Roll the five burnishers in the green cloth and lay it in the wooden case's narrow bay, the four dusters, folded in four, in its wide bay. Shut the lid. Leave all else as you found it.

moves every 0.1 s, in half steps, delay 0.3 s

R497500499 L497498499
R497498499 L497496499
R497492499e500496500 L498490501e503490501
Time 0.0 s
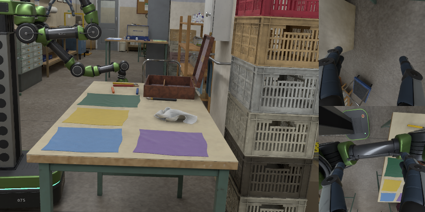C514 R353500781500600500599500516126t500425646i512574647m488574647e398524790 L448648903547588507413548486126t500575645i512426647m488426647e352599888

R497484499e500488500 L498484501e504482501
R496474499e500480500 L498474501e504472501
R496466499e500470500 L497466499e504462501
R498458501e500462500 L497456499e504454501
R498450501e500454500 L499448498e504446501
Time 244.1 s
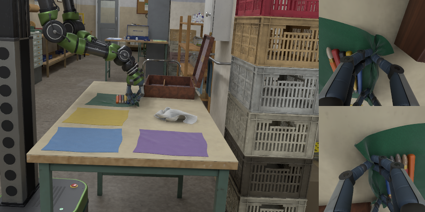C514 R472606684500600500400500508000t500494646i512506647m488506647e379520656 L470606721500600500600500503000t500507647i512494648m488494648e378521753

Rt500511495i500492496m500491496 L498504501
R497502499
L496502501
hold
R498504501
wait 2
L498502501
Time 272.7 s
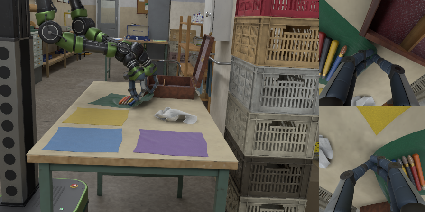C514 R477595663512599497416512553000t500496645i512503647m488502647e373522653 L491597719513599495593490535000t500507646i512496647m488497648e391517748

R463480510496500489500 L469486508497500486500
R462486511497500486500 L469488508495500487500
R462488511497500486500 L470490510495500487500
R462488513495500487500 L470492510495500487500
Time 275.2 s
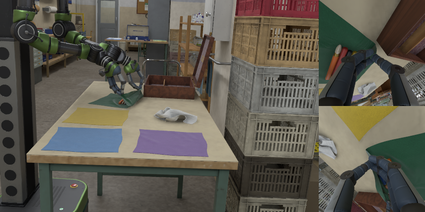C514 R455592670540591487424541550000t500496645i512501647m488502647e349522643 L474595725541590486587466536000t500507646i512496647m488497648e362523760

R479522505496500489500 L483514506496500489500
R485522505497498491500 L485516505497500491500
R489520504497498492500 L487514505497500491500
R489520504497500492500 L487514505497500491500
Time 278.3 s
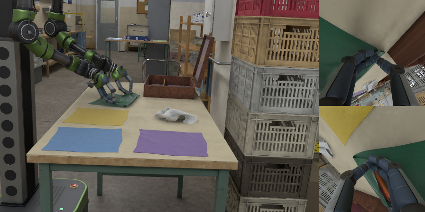C514 R444603674553583484431554548000t500496645i512501647m488502647e350522640 L460603731553583482581456538000t500507646i512496647m488497648e348521766

hold
Li500514493m500514493
Rt500509495i500494496m500493495 Lt500489494i500509495m500509495
Rt500499499i500503499m500502498 L496498501t500498498i500500498m500499498
Rt500492500i500509500m500509499 Lt500505500i500494499m500492499
Rt500491501i500509500m500509500 Lt500506500i500493499m500491499
Lt500507501i500493500m500492500
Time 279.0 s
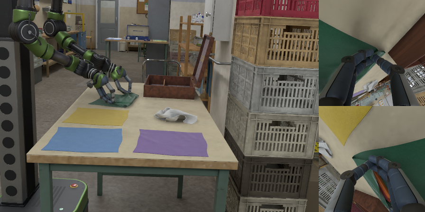C514 R444604674553583484431554548000t500496645i512502646m488502647e350522640 L459603731553583482581456538000t500507646i512495647m488497647e348521766

Lt500503500i500496500m500496500
Rt500499500m500501500 Li500499500m500499500
Rt500498500i500502500m500502500 Lt500501500i500499500m500499500
hold
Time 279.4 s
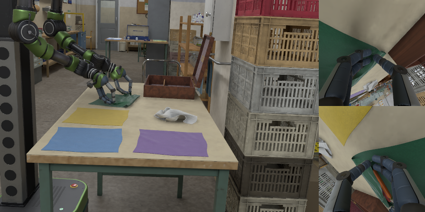C514 R444604674553583484431554548006t500488646i512511646m488511646e350522640 L459603731553583482581456538007t500513646i512489646m488488646e348521767

R496500501t500496500i500503500m500504500 L496500499t500503500i500497500m500497500
R496498501t500497500i500503500m500503500
Rt500496500i500504500m500504500 L494500502t500504500i500496500m500496500
R496498501 L494498502
R494498500t500498500i500503500m500503500 L492498503t500503500i500497500m500497500
R492498501 L491498503
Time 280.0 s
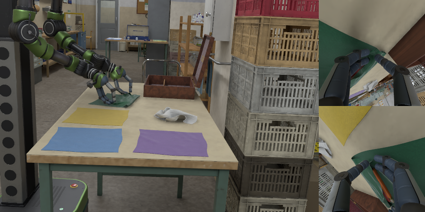C514 R443604675553583484431554548013t500484646i512514646m488515646e350522640 L459603731553583482581456538013t500516645i512486646m488486646e347521767

R488496502t500498500i500502500 L487500505t500502500i500498500m500498500
R484496503m500501500 L481500506t500501500
R479496505i500502500m500501500 L477498508t500501500
R477494506i500501500m500501500 L474498509t500501500i500499500m500499500
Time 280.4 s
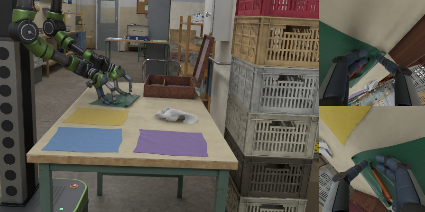C514 R443604675553583484431554548019t500482646i512517646m488518647e350522639 L458603732553583482581456538019t500519646i512483646m488482646e346521767

R473494507t500499500i500502500m500502500 L474496509t500502500i500498500m500498500
R474492509i500501500 L471498508t500501500
R474492509t500499500i500501500 L472496505t500501500
R476488510501500502500t500499500 L475494500503502501500
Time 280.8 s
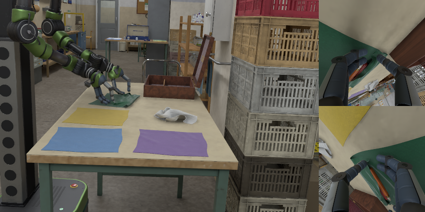C514 R440603676553583484431554548022t500480646i512519646m488519647e349521637 L454603733553583482581456538022t500520646i512481646m488481646e343520769

R475486508501498504500t500499500i500501500m500501500 L476490498503504503500t500501500i500499500
R476482510503496509500 L478484497505506509500
R476476510503496516500t500499500i500501500m500501500 L478478497508510512500t500501500m500499500
R477470512505494520500 L478472497510514518500
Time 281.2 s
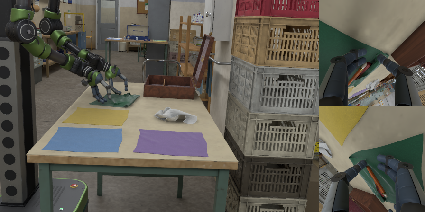C514 R436601677553583484431553548024t500479646i512520646m488520647e349521635 L450602734553583482582456538024t500521646i512480646m488480647e340519771

R477466512504492524500t500499500i500501500m500501500 L477466495513516521500t500501500i500499500
R477464512505492526500 L480462496515518525500m500499500
R477462514506490530500t500499500i500501500m500501500 L479460494517520526500t500501500
R479464512504490530500 L482460496518520528500
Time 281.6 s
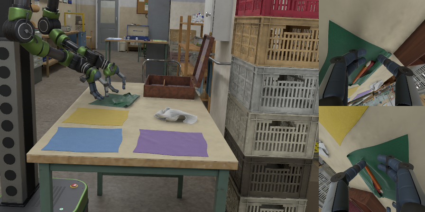C514 R432598679546588487425546547026t500478646i512521647m488521647e347520631 L447599734546587483587461531026t500522646i512479646m488479647e337518772

R481464513504490530500t500499500i500501500m500501500 L481460494518520528500t500501500i500499500m500499500
R482466510506492530500 L484462495515520526500
R484468510505492528500t500499500i500501500m500501500 L485464494515520525500i500499500m500499500
R486470509504492524500 L488468496513518521500
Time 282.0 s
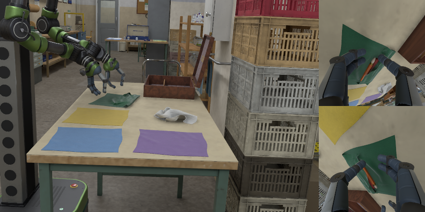C514 R428592681532594491416532544028t500477646i512522647m488522647e344519630 L443593733531594488594471519028t500523646i512478647m488478647e336518772

R488476508505494520500 L488474496512514517500
R493484504502496512500 L492482496508510512500
hold
R498496501
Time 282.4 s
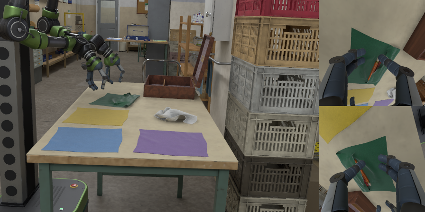C514 R425587683518598495411518541029t500476646i512523647m488523647e342519631 L441587733518598494598483507029t500524646i512477647m488477647e338519772

L498498501
hold
hold
L514502491
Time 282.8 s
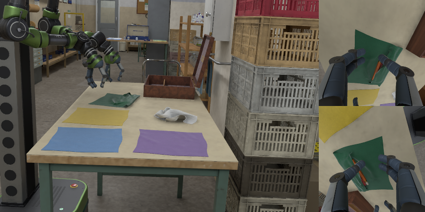C514 R425586683514599496410514540030t500476646i512523647m488523647e342519631 L440586732514599496599486504029t500524646i512477647m488477647e339519771

L531504481499502498500t500499500i500501500m500501500
L549506471499504498500
L560508465499506498500
L565512461499506498500i500501500m500501500
L569514460501506497500t500499500
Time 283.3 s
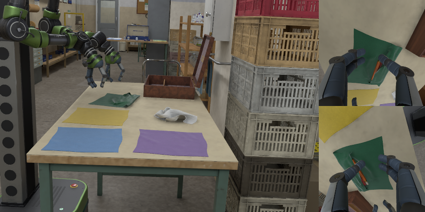C514 R425586683514599496410514540030t500476646i512523647m488523647e342519631 L443586731514599496599486503029t500523646i512478647m488478647e342520769

L571516459501506497500i500501500m500501500
L571516459501506497500
L569516460499506498500t500499500i500501500m500501500
L563518462499506498500
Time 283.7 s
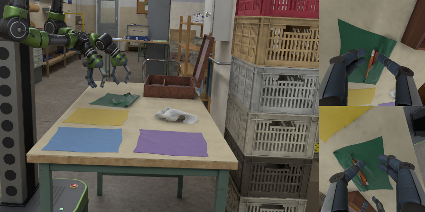C514 R425586683514599496410514540030t500476646i512523647m488523647e342519631 L453588724515599495599485500027t500522646i512479647m488479647e353522764

L556520466499506498500t500495498i500503499m500503499
L547520471t500499500i500502500m500502500
L535520478499504498500t500495498i500503499m500503499
L524522483t500492497i500506498m500506498
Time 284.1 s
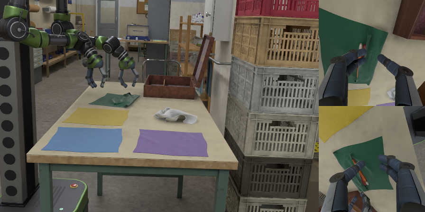C514 R425586683514599496410514540030t500476646i512523647m488523647e342519631 L465592718515599495599484497025t500521646i512479646m488479647e364523759

L512524492499502498500t500501501i500500501m500500501
L503528497m500498501
L497528499
L494526500
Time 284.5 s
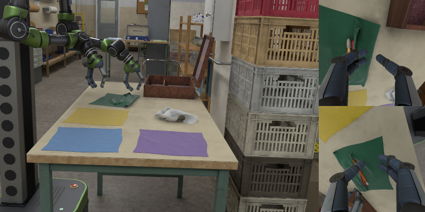C514 R425586683514599496410514540030t500476646i512523647m488523647e342519631 L470595714516599495599484494014t500515643i512484645m488484645e370522756

L492518501t500501500i500499500
L490508501
L486504503
L484500501
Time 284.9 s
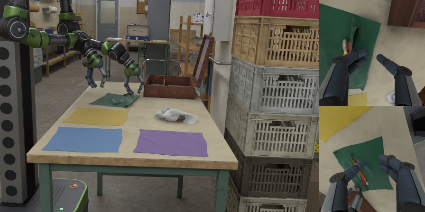C514 R425586683514599496410514540030t500476646i512523647m488523647e342519631 L471600713516598494598483494022t500520646i512482647m488481647e371522755

L480500503
L476500504
L475500507
L473500507
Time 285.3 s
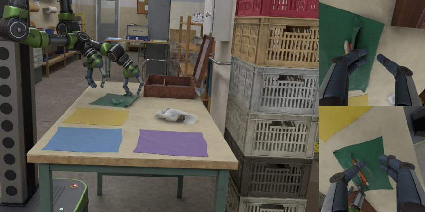C514 R425586683514599496410514540030t500476646i512523647m488523647e342519631 L469601714516598494598483494022t500520646i512481647m488481647e369522756

L471500508
L471498508
L469498508
L471500508
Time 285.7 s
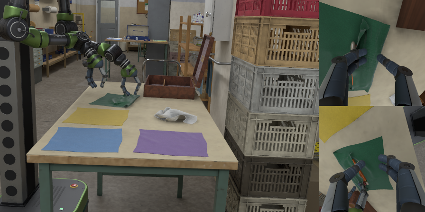C514 R425586683514599496410514540030t500476646i512523647m488523647e342519631 L465601715516598494598483494022t500520646i512481647m488481647e365523758

L474500509
L474502509
L477502508
L479502507
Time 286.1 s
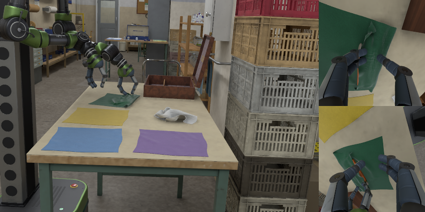C514 R425586683514599496410514540030t500476646i512523647m488523647e342519631 L461601716516598494598483494022t500520646i512481647m488481647e361523760

L480504509
L478504510t500501500
L477500512
L474494515501500502500i500499500m500499500
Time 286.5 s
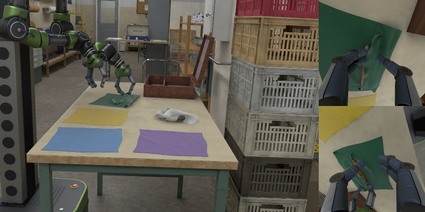C514 R425586683514599496410514540030t500476646i512523647m488523647e342519631 L457601717516598494598483494022t500520646i512481647m488481647e359523762

L469486519502500506500
L465480522503500508500t500501500i500498500m500498500
L462474526503500509500
L460472526504500511500t500502500
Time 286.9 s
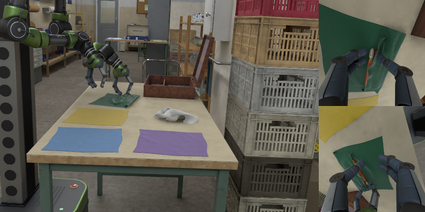C514 R425586683514599496410514540030t500476646i512523647m488523647e342519631 L453601719516599495599484494023t500521646i512481647m488480647e355522764

L461468528505500513500t500501500m500499500
L463466527505500513500t500501500i500499500m500499500
L465466527505500513500t500501500m500499500
L466468524504500511500i500498500m500498500
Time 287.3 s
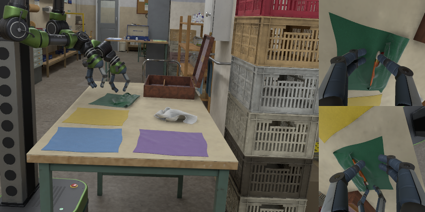C514 R425586683514599496410514540030t500476646i512523647m488523647e342519631 L448597723511599496599489494026t500522646i512479647m488479647e350522766

L472470522504500511500t500501500m500499500
L475476519503500509500
L483484512
hold
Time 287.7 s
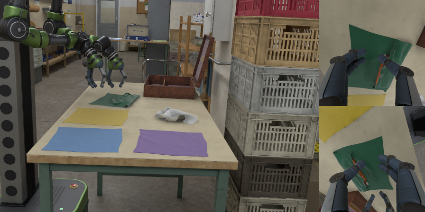C514 R425586683514599496410514540030t500476646i512523647m488523647e342519631 L442592728504600499600496494029t500523646i512478647m488478647e346521767

hold
hold
L498498501
hold
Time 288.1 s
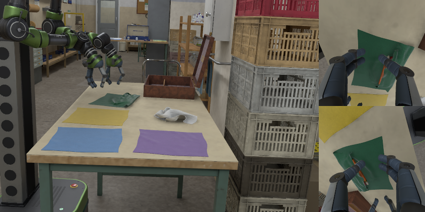C514 R425586683514599496410514540030t500476646i512523647m488523647e342519631 L440590730500600500600500494030t500524646i512477647m488477647e345521768

R496500499501498502500 L496498501
R495504498501498504500 L492500503
R492506496502496506500 L487500505500498500500i500501500
R490510495503494508500 L479502507
R487512494501492510500 L476502510500496500500
R485512494502490512500 L474502511500496500500
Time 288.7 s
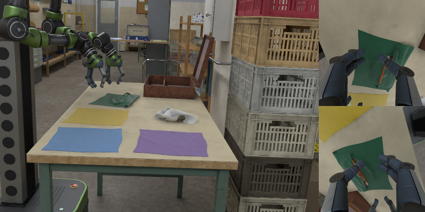C514 R424586683513599496409513539030t500476646i512523647m488523647e342519631 L439590730500600500600500494030t500524646i512477647m488477647e344521768

R485512494502490512500t500501500i500499500m500499500 L474502511500494500500
R485512494504490511500 L474502511
R487512494503492509500 L476502510499496498500
R490510495503494508500 L482502508
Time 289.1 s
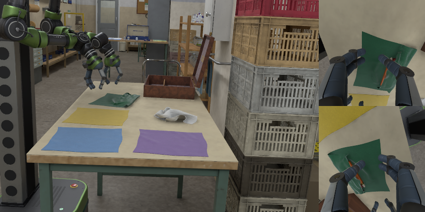C514 R422588682507600498407507535030t500476646i512523647m488523647e340519631 L436590732500600500600500496029t500524646i512478647m488477647e341520770

R492508496500496506500 L485502505500498500500
L491500503
R498502501501498502500
hold
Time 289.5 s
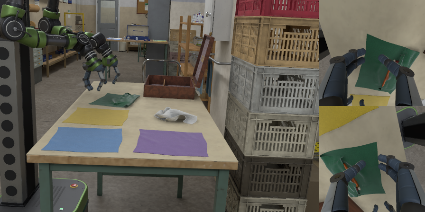C514 R420590681502600500405502531028t500477646i512522647m488522647e339519631 L432590733501600500600499498029t500524646i512478647m488477647e338519772

hold
hold
hold
R497508499e500510500 L500510500e500510500
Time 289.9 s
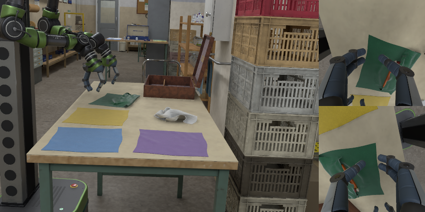C514 R420591681501600500405501530028t500477646i512522647m488522647e339519631 L431590733500600500600500498029t500524646i512478647m488477647e338519772

R497526499e500526500 L500526500e500526500
R497544499e500542500 L498546501e500542500
R500556500e501552502 L498556501e500552500
R500558500e501556502 L498558501e500554500
R500550500e500556500 L498550501e498554501
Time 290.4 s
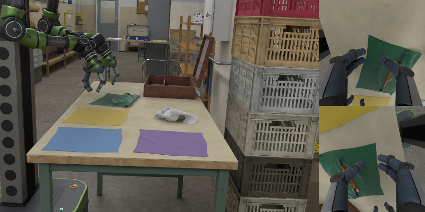C514 R420593681501600500405501530028t500477646i512522647m488522647e339522631 L432593733500600500600500498029t500524646i512478647m488477647e338522772

R498532501e500540500 L500532500e498538501
hold
hold
hold
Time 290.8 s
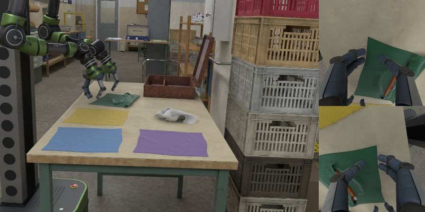C514 R420602681501600500405501530028t500477646i512522647m488522647e339530631 L431602734500600500600500498029t500524646i512478647m488477647e338530772

hold
R500504500 L497502499
R500506500 L497506499
R500510500 L497510499499500498500
R499510498 L499512498
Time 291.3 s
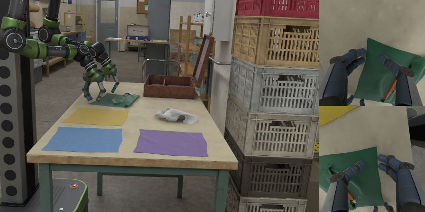C514 R420603681501600500405501530028t500477646i512522647m488522647e339531631 L432603734500600500600500498029t500524646i512478647m488477647e338531772

R499512498 L500512500
R499510498499500498500 L500510500
hold
hold
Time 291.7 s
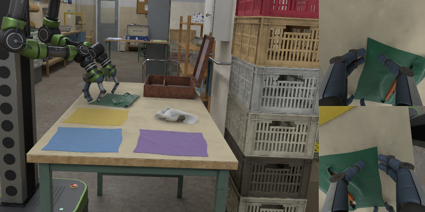C514 R420605681501600500405501530028t500477646i512522647m488522647e339531632 L431604733501600500600499498029t500524646i512478647m488477647e338531772

hold
hold
R498502501
L498502501
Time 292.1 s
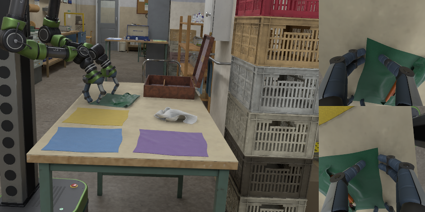C514 R420606681501600500405501530028t500477646i512522647m488522647e339531631 L432606733501600500600499498029t500524646i512478647m488477647e338531772

R498504501
R500506500 L498504501500498500500
R500508500
hold
R500506500
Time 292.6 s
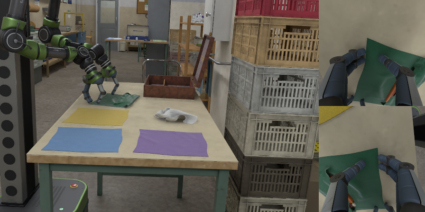C514 R420606681501600500405501530028t500477646i512522647m488522647e339531631 L432606733501600500600499499029t500524646i512478647m488477647e338531772

R500504500 Li500499500
Ri500501500 L500504500t500499500
Rt500499499m500501500
Lm500501500
hold
Li500499500
Rt500500501i500501501
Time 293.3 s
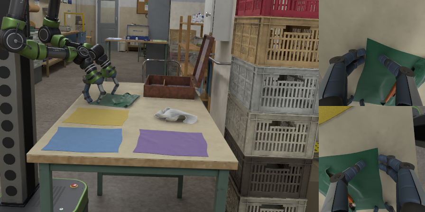C514 R420606681501600500405501530029t500476645i512522646m488522646e339531632 L431606733501600500600499499029t500523646i512478646m488477647e338531772

Rt500503501i500497501m500497501 Lt500495500i500504500m500505500
Rt500504501i500496501m500496501
Rt500505500 L500502500t500495500i500505500m500505500
Rt500506500i500494500m500494500 Lt500495500i500505500m500505500
Rt500506500i500494500m500494500 Lt500495500i500505500m500505500
Rt500505500i500494500m500494500 Lt500495500i500505500m500505500
Rt500506500i500494500m500494500 L498504501t500495500i500505500m500505500
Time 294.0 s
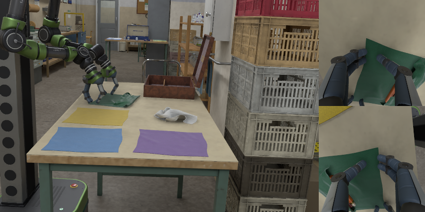C514 R420606681501600500405501530023t500480646i512520647m488520647e339531632 L431606733501600499600499499020t500519646i512482646m488482647e338531772

Rt500506500i500494500m500494500 Lt500495500i500505500m500505500
Rt500506500i500494500m500494500 Lt500495500i500505500m500505500
Rt500506500i500494500m500494500 Lt500495500i500505500m500505500
Rt500506500i500494500m500494500 Lt500495500i500505500m500505500
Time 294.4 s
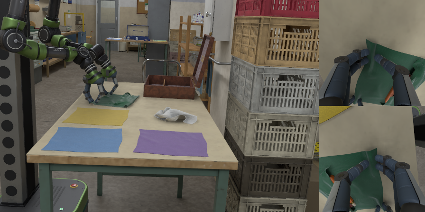C514 R420606681501600500405501530010t500487646i512514647m488514647e339531632 L432606733502600499600498499009t500513645i512487647m488487647e338531772

Rt500506500i500494500m500494500 Lt500495500i500505500m500505500
Rt500506500i500494500m500494500 Lt500495500i500505500m500505500
Rt500501499i500494499m500493499 Lt500495500i500506500m500506500
Rt500505498i500496498m500495498 L498504501t500500499i500506499m500507499
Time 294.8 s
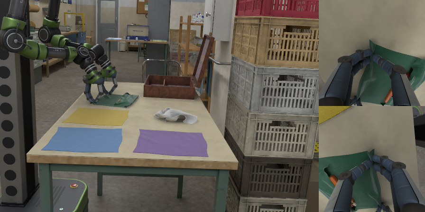C514 R420606681502600500405502530000t500493646i512507647m488507647e339531632 L432606733502600499600498499000t500507645i512493647m488492647e338531772

Rt500509496i500493497m500493497 L498504501t500495498i500505498m500505498
Rt500512495i500492496m500492496 Lt500490496i500507497m500508497
Lt500488495i500508496m500508496
R497504499
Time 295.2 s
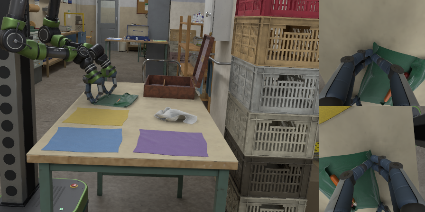C514 R420606681502600500405502530000t500493646i512505647m488505648e339531632 L431606733501600499600499499000t500508646i512495648m488495648e338531772

hold
hold
R497506499
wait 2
R499502498t500512495i500490496m500490496 L500500500t500488495i500509496m500509496
R502496499t500517492i500487494m500487494 L502496499t500483492i500513494m500513494
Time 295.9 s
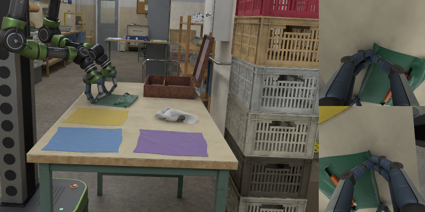C514 R420606681502600500405502530000t500494646i512505647m488505647e339531632 L432606733501600499600499499000t500507646i512495647m488495648e338531772

R506490498t500518491i500486493m500486493 L506488498t500482491i500514493m500514493
R508482499 L508482497
R510476499 L509478497
R510474499 L509476497
R512470498 L511474496
R512470498 L509474497
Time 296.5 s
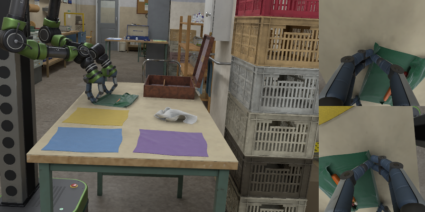C514 R422604681501600500405501530000t500495646i512505647m488505647e339531632 L433604733501600500600499499000t500506646i512495647m488495647e339531771

R508476499 L508480497
L504488499
hold
hold
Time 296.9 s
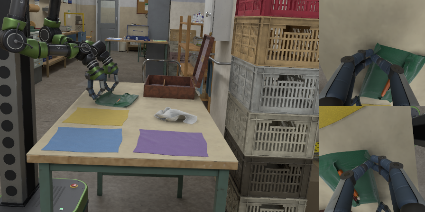C514 R424600681501600500405501530000t500495646i512505647m488505647e339531633 L434600732501600500600499499000t500506646i512495647m488495647e340532771

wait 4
L500500500
hold
hold
R504488499 L504490499
R508476499 L506480498
R516462499 L512468498
